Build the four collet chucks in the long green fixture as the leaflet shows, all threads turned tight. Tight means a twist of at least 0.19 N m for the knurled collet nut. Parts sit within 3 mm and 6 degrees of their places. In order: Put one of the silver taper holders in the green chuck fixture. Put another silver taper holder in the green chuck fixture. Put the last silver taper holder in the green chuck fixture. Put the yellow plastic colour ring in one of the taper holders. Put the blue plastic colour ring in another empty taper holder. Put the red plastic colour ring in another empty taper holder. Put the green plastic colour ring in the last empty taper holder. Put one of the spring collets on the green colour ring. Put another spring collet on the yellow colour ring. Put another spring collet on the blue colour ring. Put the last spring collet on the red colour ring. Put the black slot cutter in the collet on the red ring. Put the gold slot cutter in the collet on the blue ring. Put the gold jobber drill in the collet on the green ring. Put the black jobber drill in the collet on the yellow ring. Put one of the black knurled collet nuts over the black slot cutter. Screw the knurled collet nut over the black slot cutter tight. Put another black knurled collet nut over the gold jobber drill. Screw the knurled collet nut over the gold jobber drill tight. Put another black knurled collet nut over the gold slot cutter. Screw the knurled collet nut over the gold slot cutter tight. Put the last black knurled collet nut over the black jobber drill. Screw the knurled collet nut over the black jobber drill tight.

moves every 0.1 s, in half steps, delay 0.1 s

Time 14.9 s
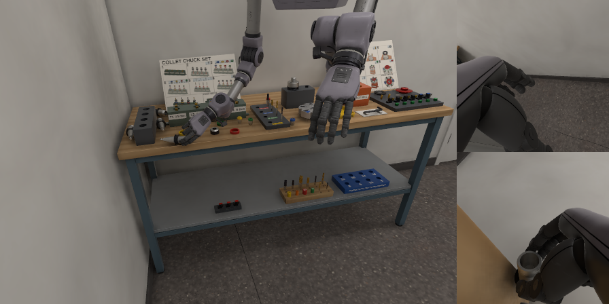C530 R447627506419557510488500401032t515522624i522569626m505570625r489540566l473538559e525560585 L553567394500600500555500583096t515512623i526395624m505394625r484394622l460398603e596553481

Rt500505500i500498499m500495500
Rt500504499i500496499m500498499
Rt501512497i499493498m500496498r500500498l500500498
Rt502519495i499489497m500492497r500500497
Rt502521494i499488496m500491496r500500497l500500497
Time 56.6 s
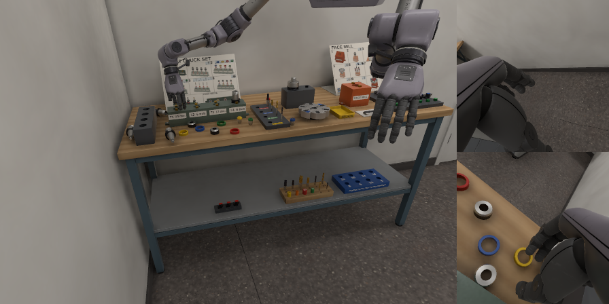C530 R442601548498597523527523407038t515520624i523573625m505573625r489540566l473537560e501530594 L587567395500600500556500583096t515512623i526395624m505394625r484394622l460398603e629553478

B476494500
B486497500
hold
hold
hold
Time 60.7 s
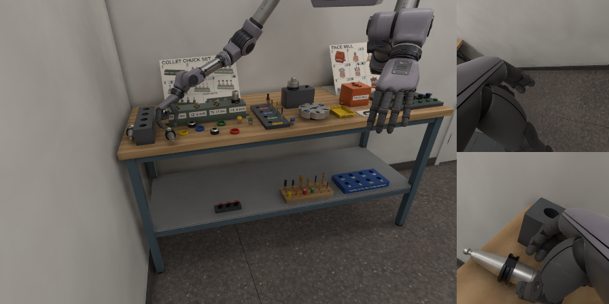C530 R427620528508594466406495466038t515520624i523573625m505573625r489540566l473537560e515544583 L590567404500600500557500582096t515512623i526395624m505394625r484394622l460398603e634553490

R497508499
R500512500
R499512498
R499510498
R502510499
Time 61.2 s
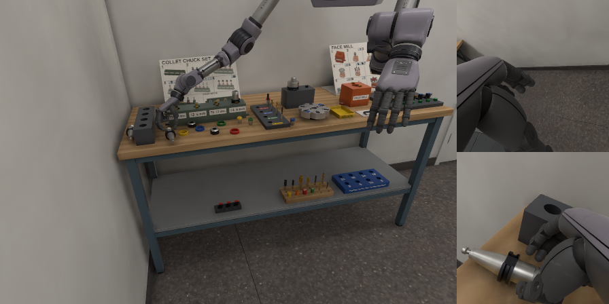C530 R426623528508593463406495467038t515520624i523573625m505573625r489540566l473537560e513543579 L590567404500600500557500583096t515512623i526395624m505394625r484394622l460398603e634553490

R502510499
R500510500
R499508498
R500510500
R500510500
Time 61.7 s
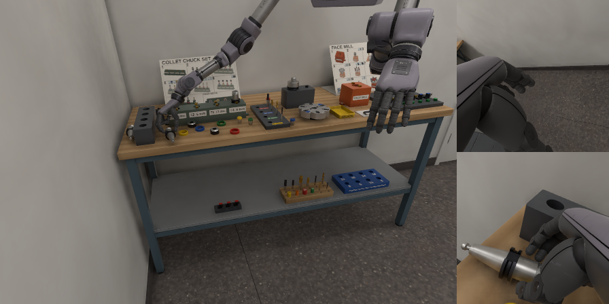C530 R427626527508593463406495467038t515520624i523573625m505573625r489540566l473537560e512542576 L590567404500600500557500582096t515512623i526395624m505394625r484394622l460398603e634553490

hold
R500502500
hold
hold
Rt500502500i500499500m500498500
Rt500505500i500496500m500495500
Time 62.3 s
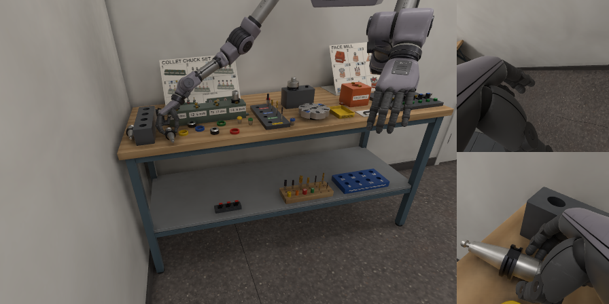C530 R426626527508593463406495467038t515520624i523573625m505573625r489540566l473537560e511541575 L590567404500600500557500582096t515512623i526395624m505394625r484394622l460398603e634553490

Rt500505500i500496500m500495500
Rt500505500i500496500m500495500
Rt500504500i500495500m500501500
Rt501500500i500499500m500499500
Rt501512497i500495499m500493498r500500499l500500499
Rt502525492i499489497m500486495r500500497l500500497
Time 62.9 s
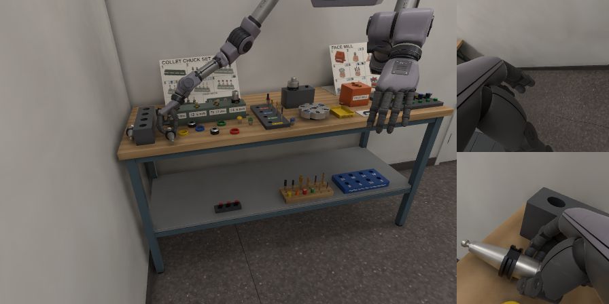C530 R426626527508593463406495467028t515525624i522568625m505568626r489540566l473537559e511541575 L590567404500600500557500582096t515512623i526395624m505394625r484394622l460398603e634553490

Rt503533487i499483495m500483493
Rr500500497l500500497
Rt504532488i499483495m500482493r500500497l500500498
Rl500500498
Rr500500497l500500498
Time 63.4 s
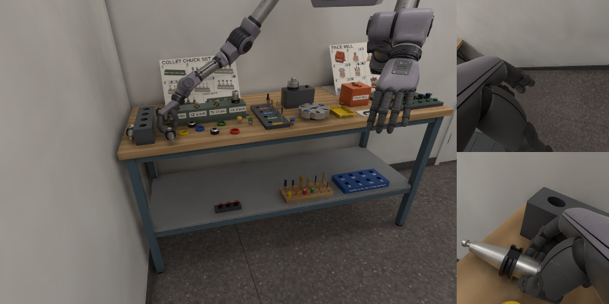C530 R426626527508593463406495467025t515527624i522567625m505567626r489540561l473538555e511541575 L590567404500600500557500582096t515512623i526395624m505394625r484394622l460398603e634552490

R500500500
R500500500502500499500t504533487r500501497l500501498
R501496497514500503500
R504490494527500510500
R505488490530500513500r500501498l500501499
R502486489530500513500
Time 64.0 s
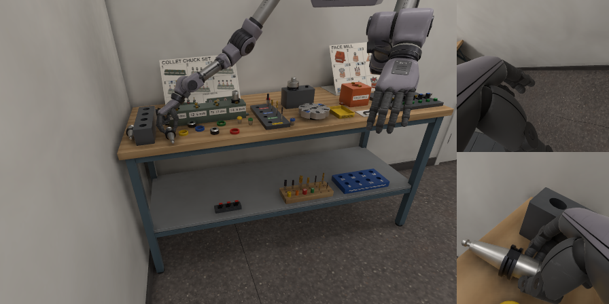C530 R427625527505596473406496466025t515527624i522567625m505567626r488541558l473538553e515544575 L590567404500600500557500582096t515512623i526395624m505394625r484394622l460398603e634553490

R502480489533498514500
R504474488534498513500r500502499l500501499
R503470486532500512500
R503472484532500512500
R503474484533500514500
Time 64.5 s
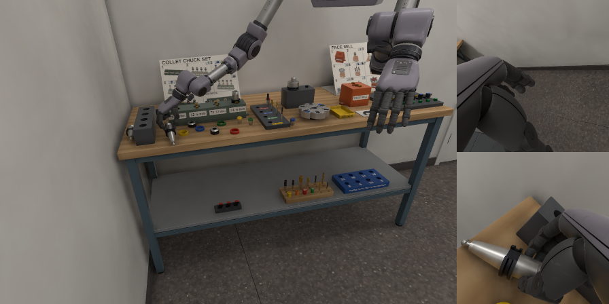C530 R428620525494600503407496464025t515527624i522567625m505567626r488543555l472540551e520547570 L590567404500600500557500582096t515512623i526395624m505394625r484394622l460398603e634553490

R504474482533500514500
R506476481532500512500
R506478481532500512500
R506480481532500512500
R506482481534500511500
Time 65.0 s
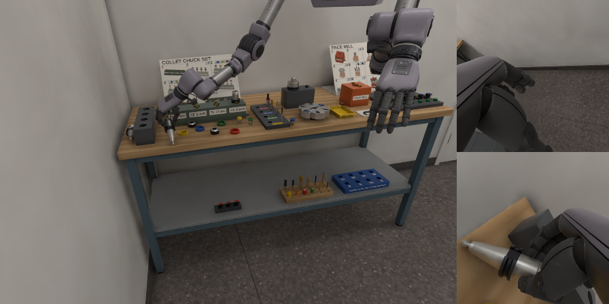C530 R429614522483593533407496463025t515527624i522567625m505567626r488543555l472540551e523546560 L590567404500600500557500583096t515512623i526395624m505394625r484394622l460398603e634553490

R505486479534500511500
R507484478529500511500
R506466487520498508500
R501446497510500505500
R499426504510502503500
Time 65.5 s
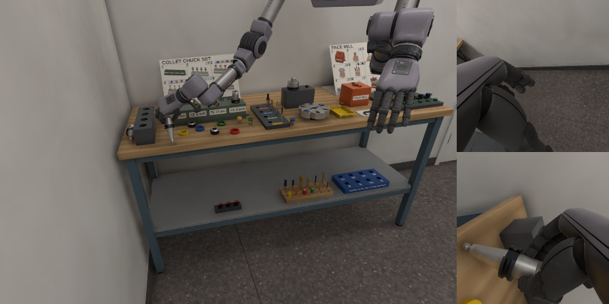C530 R430606518474578557408497462025t515527624i522566625m505567626r488543555l472540551e524543549 L590567404500600500557500582096t515512623i526395624m505394625r484394622l460398603e634553490

R504410505514504503500
R516406515514504503500
R528414530516504503500
R543444550517506505500
R558472566517506505500
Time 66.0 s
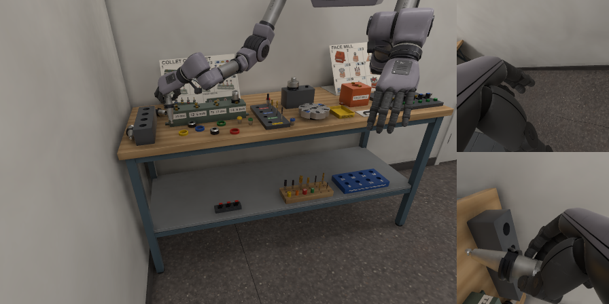C530 R435583523474569567406498465025t515527624i522566625m505567626r488543555l472540551e530549557 L590567404500600500557500582096t515512623i526395624m505394625r484394622l460398603e634552490

R566494576518504504500
R566498578518504504500
R566500576517506505500
R565502575517506505500
R566502576517506505500
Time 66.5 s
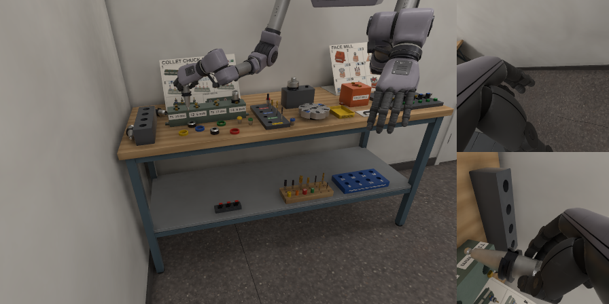C530 R453581544474558577405499469025t515527624i522566625m505567626r488543555l472540551e543558576 L590567404500600500557500582096t515512623i526395624m505394625r484394622l460398603e634552490

R566502578517506505500
R566502576518504504500t502532487
R565502575518504504500
R561504570516506503500
R551508558512504504500
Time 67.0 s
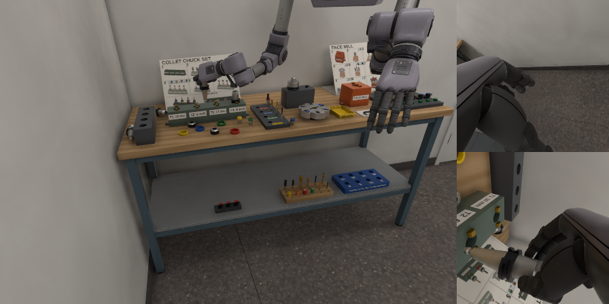C530 R470581563475545586404499472025t515527624i522566625m505567626r488543555l472540551e555559591 L590567404500600500557500582096t515512623i526395624m505394625r484394622l460398603e634552490

R534514543510504503500
R523520530509504501500
R511514513
hold
R500498500
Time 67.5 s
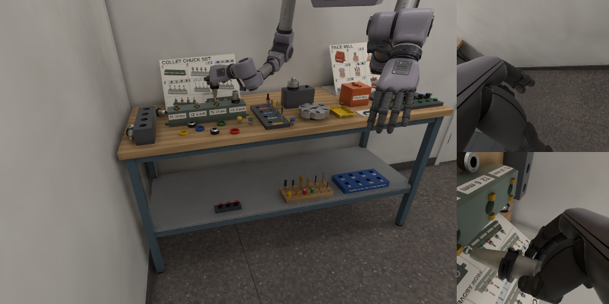C530 R479585574476537590403500475025t515527624i522566625m505567626r488543555l472540551e563558600 L590567404500600500557500582096t515512623i526395624m505394625r484394622l460398603e634553490

hold
hold
R501496496493498498500
R501494496484498497500
R502496495482498496500
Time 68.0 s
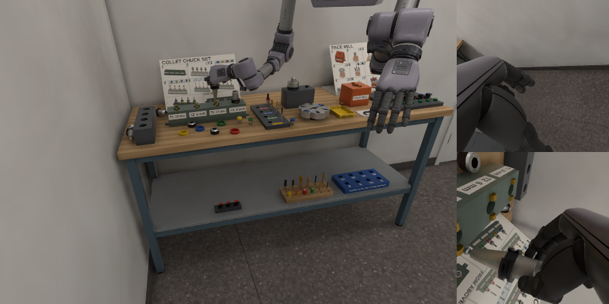C530 R479585573476541588403499474025t515527624i522566625m505567626r488543555l472540551e563558601 L590567404500600500557500582096t515512623i526395624m505394625r484394622l460398603e634553490

R502496495483498495500
R501496497490498497500
hold
hold
hold
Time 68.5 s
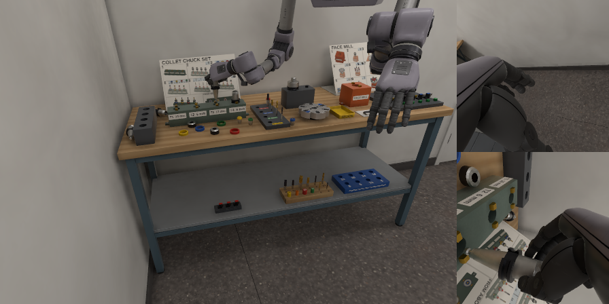C530 R480585573476550583404499473025t515527624i522566625m505567626r488543555l472540551e564558603 L590567404500600500557500582096t515512623i526395624m505394625r484394622l460398603e634553490

R499504498498500501500
R500512500496500499500
R500520500
R498526501
R500536500498500501500
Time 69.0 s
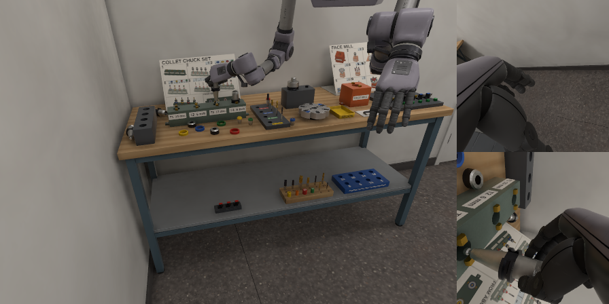C530 R480588573476552582404499473025t515527624i522566625m505567626r488543555l472540551e564558603 L590567404500600500557500582096t515512623i526395624m505394625r484394622l460398603e634553490

R500542500
R500538500
R499534498
R499528498
R500520500
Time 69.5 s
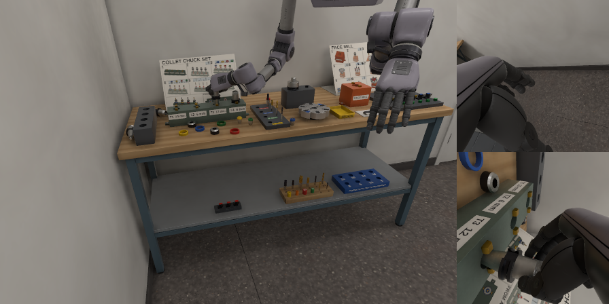C530 R480598573476553582404499473025t515527624i522566625m505567626r488543555l472540551e565558601 L590567404500600500557500583096t515512623i526395624m505394625r484394622l460398603e634553490

R500510500
hold
hold
hold
hold
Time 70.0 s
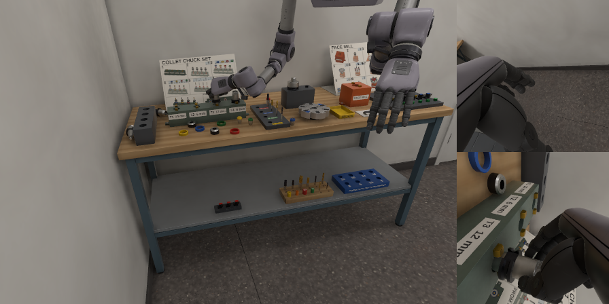C530 R480601573476553582404499473025t515527624i522566625m505567626r488543555l472540551e565558601 L590567404500600500557500582096t515512623i526395624m505394625r484394622l460398603e634553490

hold
R498502501
R498506501
R499508498i499485495m500482492
R499508498
R499510498
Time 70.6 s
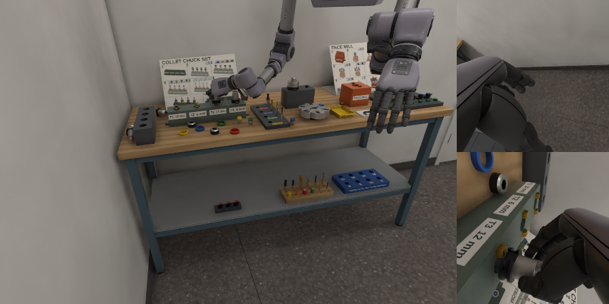C530 R480603573476553582404499473025t515527624i522566625m505567626r488543555l472540551e565558600 L590567404500600500557500582096t515512623i526395624m505394625r484394622l460398603e634553490

R500508500
R500504500
hold
hold
Rt502524492i499489497m500486494
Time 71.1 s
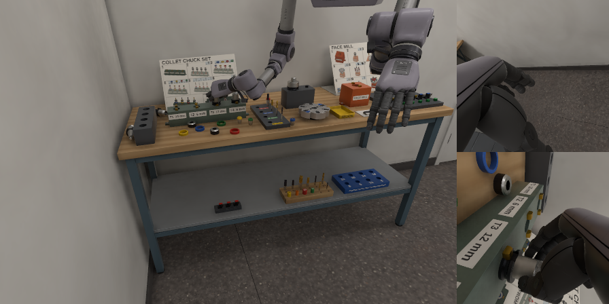C530 R480605573476553582404499473025t515527624i522566625m505567626r488543555l472540551e565558600 L590567404500600500557500582096t515512623i526395624m505394625r484394622l460398603e634553490

Rt500509498i500496499m500495498
Rt500499500i500501500m500501500
hold
Ri500501500
R500498500t500500499m500500499
R500486500t500498500i500503500m500502500
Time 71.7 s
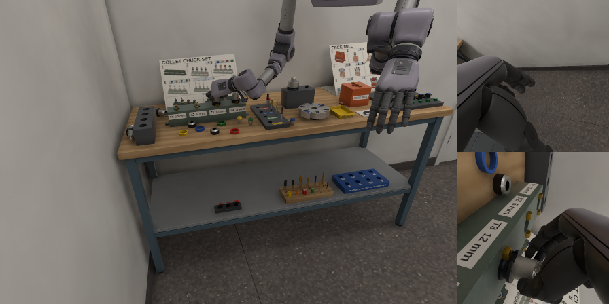C530 R479604573476553582404498473029t515525624i522568625m505570626r488543555l472540551e565558600 L590567404500600500557500582096t515512623i526395624m505394625r484394622l460398603e634552490

R500470500t500493500i501506500m500506500r500499503l500499502
R500458500t500490500i501509500m500509499r500499505l501498505
R500454500t500493500m500506499r500499505l501498506
R500470500i500503500r500499505l500499505
Rr500499505l500500503
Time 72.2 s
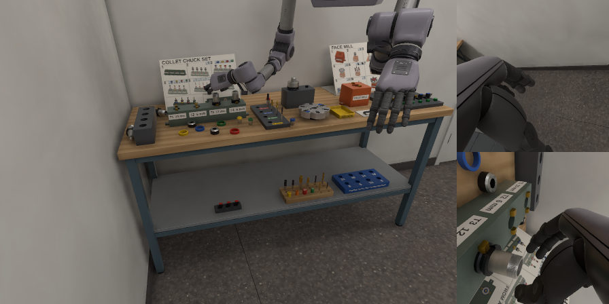C530 R479595573476553581404498472047t515516624i523577625m505578625r488542560l473538556e565558602 L590567404500600500557500582096t515512623i526395624m505394625r484394622l460398603e634553490

Rr500499504l500500502
Rt500501500r500499503
R500496500t500499500i500502500m500502500r500499502
R500476500t500495500i501506500m500505500
R500460500t500491500i501509500m500508500
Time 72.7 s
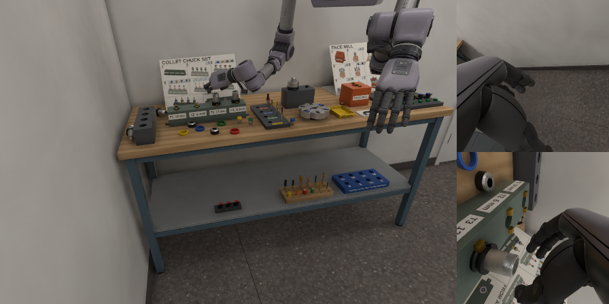C530 R480593573476553582404499473050t515514624i523579625m505580625r489540566l473538559e564558603 L590567404500600500557500582096t515512623i526395624m505394625r484394622l460398603e634553490

R500472500t500489500i501510500m500510500
R500490500t500489500i501510500m500511500
Rt500489500i501511500m500511500
R500500500t500489500i501511500m500511500
Rt501489499i501510499m500511500
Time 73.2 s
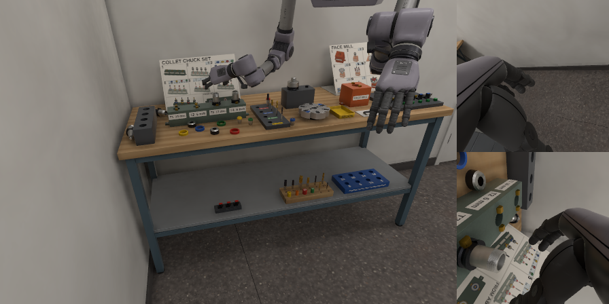C530 R480589573476553582404499473081t514499624i525595626m505595625r489540566l473538559e564558603 L590567404500600500557500582096t515512623i526395624m505394625r484394622l460398603e634553490

Ri501506499
Ri500504500
Rt500498500 B505497500
B515489500
B526481500
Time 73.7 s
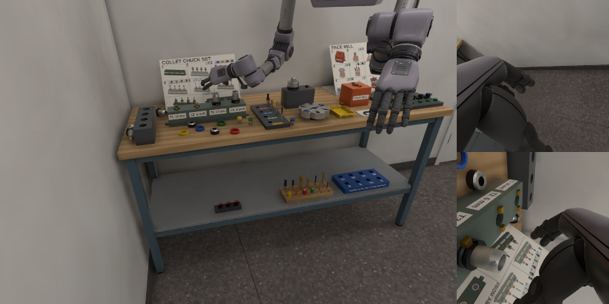C530 R479589572476553582404499473096t515489623i526604625m505604625r489540566l473538559e563558603 L589568403500600500557500582096t515512623i526395624m505394625r484394622l460398603e633553489

R490496497500500500500 B530478500
B525483500
B512492500
hold
hold
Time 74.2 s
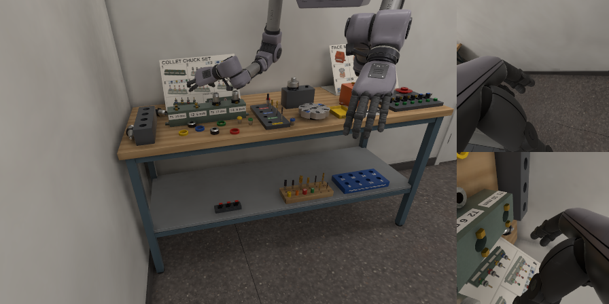C530 R464589567476553582404499473096t515489624i526604625m505604625r489540566l473538559e549558597 L574567398500600500557500582096t515512623i526395624m505394625r484394622l460398603e619552484

hold
R497498499
hold
hold
hold
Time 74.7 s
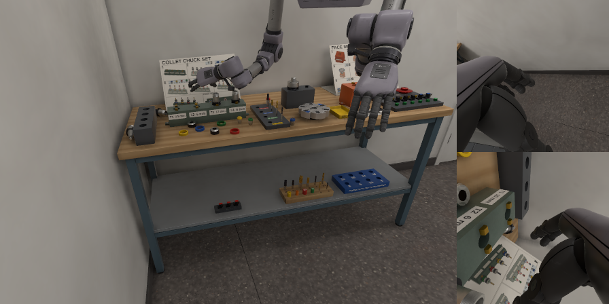C530 R465589568476553582404499473096t515489624i526604625m505604625r489540566l473538559e550558598 L576567399500600500557500582096t515512623i526395624m505394625r484394622l460398603e619553484

R471498491490500497500
R443498482479502495500
R417494475472502493500
R403494471465502491500
R393494468461502491500
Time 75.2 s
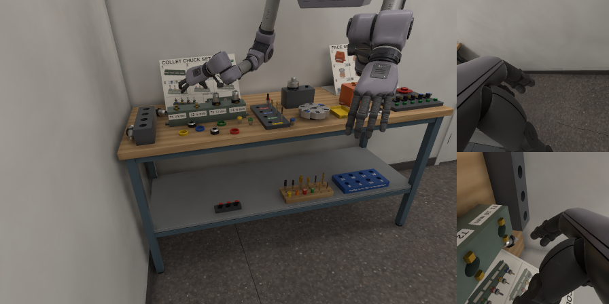C530 R449589562481569570403499474096t515489624i526604625m505604625r489540566l473538559e532555598 L576567399500600500557500582096t515512623i526395624m505394625r484394622l460398603e619553484

R386494466459504491500
R381494464458504490500
R384494467458502490500
R384502467456502490500
R384512467456502490500
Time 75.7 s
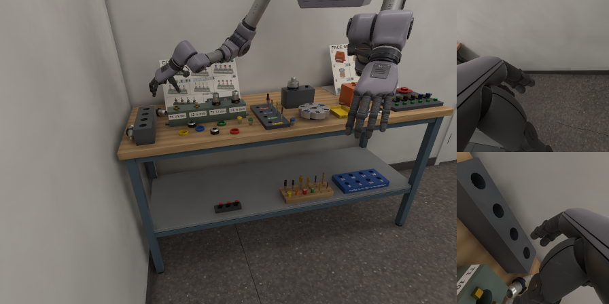C530 R420589553490590542402499478096t515489624i526604625m505604625r489540566l473538559e510547596 L576567399500600500557500582096t515512623i526395624m505394625r484394622l460398603e619553484

R396528469459502491500
R413544476461502493500
R440558485466502495500
R466558493476502498500
R486554497482500498500
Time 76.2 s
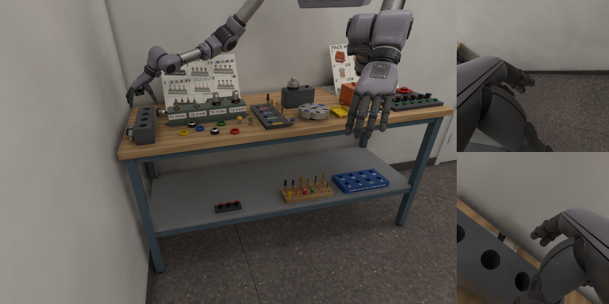C530 R397600546499600508402500481096t515489624i526604625m505604625r489540566l473538559e495539583 L575567399500600500557500582096t515512623i526395624m505394625r484394622l460398603e619553484

R495542498487500498500
R500524500492500501500
hold
R501502502500500500500
R500502500
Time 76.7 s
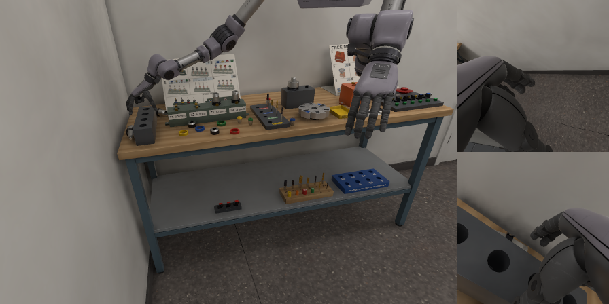C530 R396607545500600500402500481096t515489624i526604625m505604625r489540566l473538559e493538579 L576567399500600500557500582096t515512623i526395624m505394625r484394622l460398603e619553484

hold
hold
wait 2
R502500499
hold
hold
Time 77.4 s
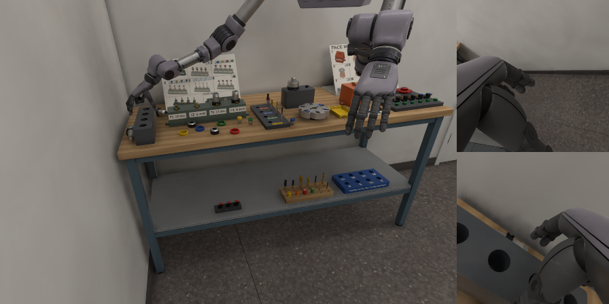C530 R396607545500600500402500481096t515489624i526604625m505604625r489540566l473538559e494538578 L576567399500600500557500582096t515512623i526395624m505394625r484394622l460398603e619553484

hold
R500502500
R500506500
R500510500
R500510500
R500510500
R500510500
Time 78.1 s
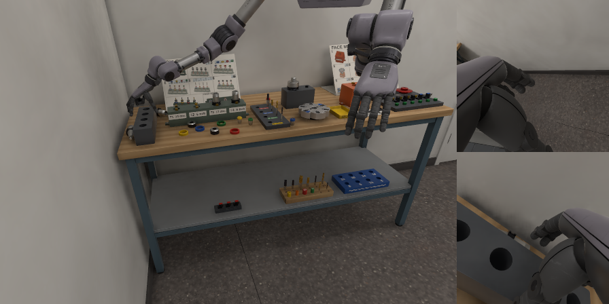C530 R396609545500600500402500481096t515489624i526604625m505604625r489540566l473538559e493538577 L576567399500600500557500582096t515512623i526395624m505394625r484394622l460398603e619553484

R499510498
R501510497
R502510499
R500510500
R500510500
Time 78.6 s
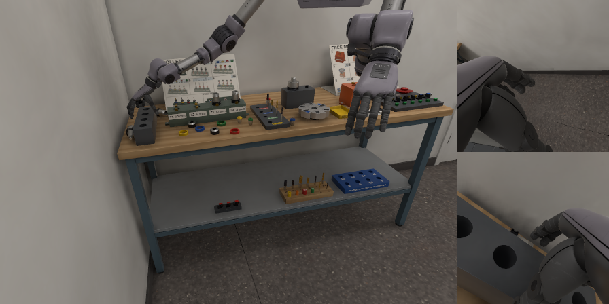C530 R396612545500600500402500481096t515489624i526604625m505604625r489540566l473538559e493538575 L576567399500600500557500582096t515512623i526395624m505394625r484394622l460398603e619553484

R500510500
R500510500
R499508498
R499508498
R500510500
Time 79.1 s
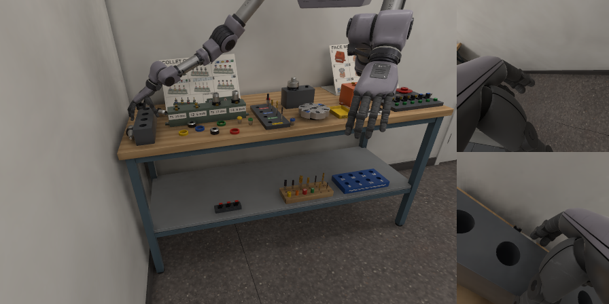C530 R396614545500600500402500481096t515489624i526604625m505604625r489540566l473538559e493538572 L576567399500600500557500582096t515512623i526395624m505394625r484394622l460398603e619553484

R500508500
R500504500
hold
hold
Rt500503501i499494501m500497500
Rt500505501i499493501m500495500
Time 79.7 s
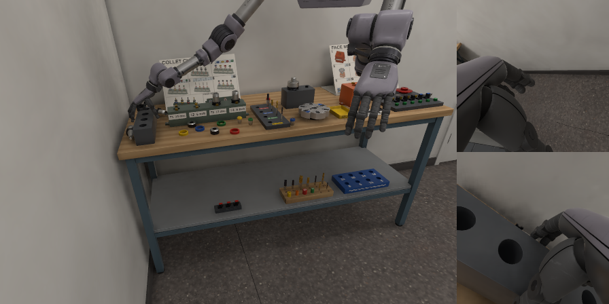C530 R396616545500600500402500481096t515489624i526604625m505604625r489540566l473538559e492537570 L576567399500600500557500582096t515512623i526395624m505394625r484394622l460398603e619553484

Ri499494500m500495500
Rt500505500i500496500m500495500
Rt500504500i500496500m500495500
Rt500504500i500495500m500495500
Rt500504500m500495500
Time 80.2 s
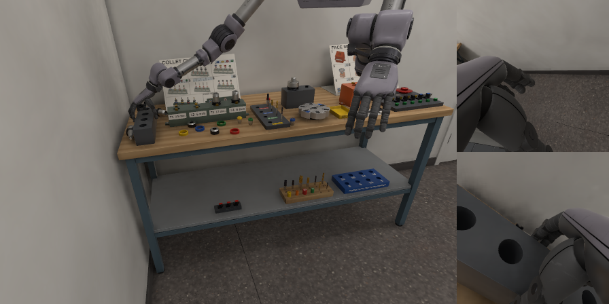C530 R396616545500600500402500481083t515497625i525594626m505596625r489540566l473538559e492537570 L576567399500600500557500582096t515512623i526395624m505394625r484394622l460398603e619553484

Rt500504500i500501500m500495500
Rt499504500m500499500
Rt499500500i500499500
Rt500515501i499490501m500491500r500500499l500500499
Rt502532498i499482500m500482498r500500497l500500497
Rt503545493i498476499m500476496
Rr500500497
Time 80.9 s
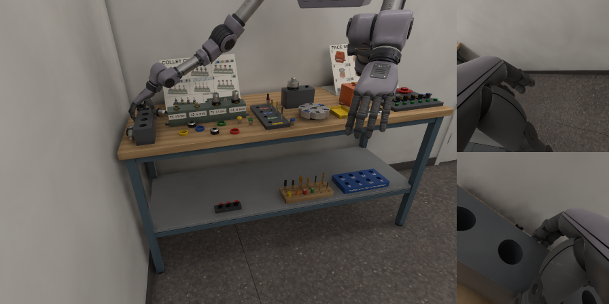C530 R396616545500600500402500481075t515503625i525592626m505592625r489540565l473538558e492537570 L576567399500600500557500582096t515512623i526395624m505394625r484394622l460398603e619553484

Ri498477499r500500497l500500498
Rl500500498
Rr500500497l500500498
Rl500501498
Rr500501497l500501498
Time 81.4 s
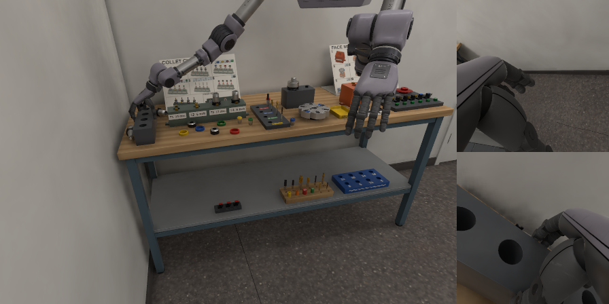C530 R396616545500600500402500481074t515503625i525592626m505592625r489540560l473538554e492537570 L576567399500600500557500582096t515512623i526395624m505394625r484394622l460398603e619553484

R506500498
R516500492r500501498l500501498
R525500487
R530500483t505542492i498476499m500476496r500501499l500501499
R530500483
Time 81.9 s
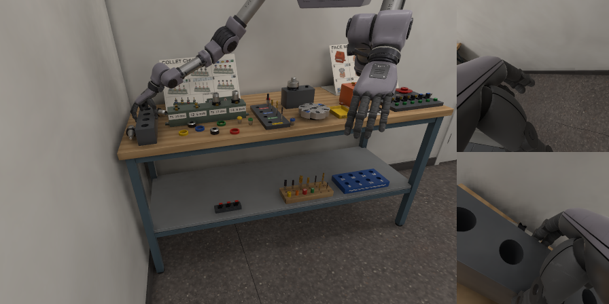C530 R399616544500600500402500481074t513504625i525593625m505593625r488542557l472539551e495539573 L575567399500600500557500582096t515512623i526395624m505394625r484394622l460398603e619553484

R530500483
R530500483
R529500481
R524500485
R515500488499500498500t508542493r500501499
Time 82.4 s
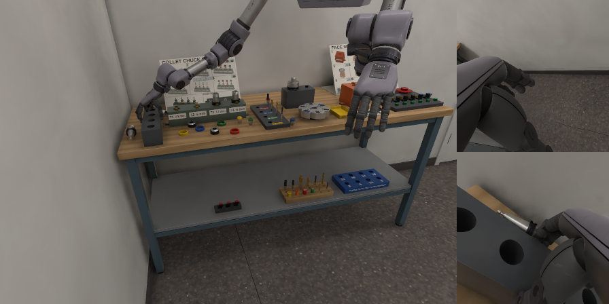C530 R406616540500600500402500481074t513504625i525593625m505593625r488542556l472540551e500544578 L575567399500600500557500582096t515512623i526395624m505394625r484394622l460398603e619552484

hold
hold
hold
R501502497500500500500
hold
hold
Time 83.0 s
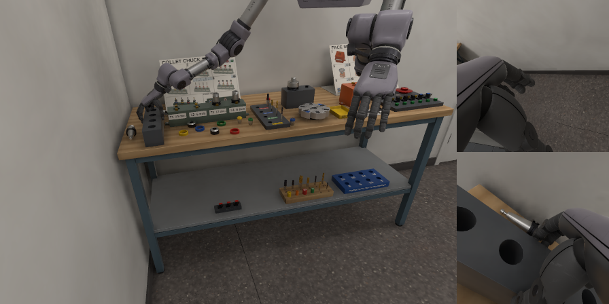C530 R406616540500600501402500480074t514504625i525592625m505593625r488543556l472540551e501544578 L576567399500600500557500582096t515512623i526395624m505394625r484394622l460398603e619552484

R503500497
R502500499500500500500
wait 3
R502500495t505531497i498483500m499483498
R504500492497504499500t501509500i500495500m500495500
R506500492t500499500i500501500m500501500
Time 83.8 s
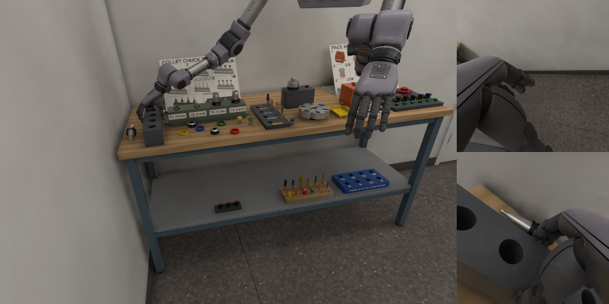C530 R406616540500600501402500479074t515504625i525592625m505593625r488543556l472540551e501544579 L575567399500600500557500582096t515512623i526395624m505394625r484394622l460398603e619553484

hold
Rt501499500
R503498497t501499500i500500501m500499500
R502486499t501497500i500502500m500502500
R502474499t501492500i501506500m500506500r500498503l500499503
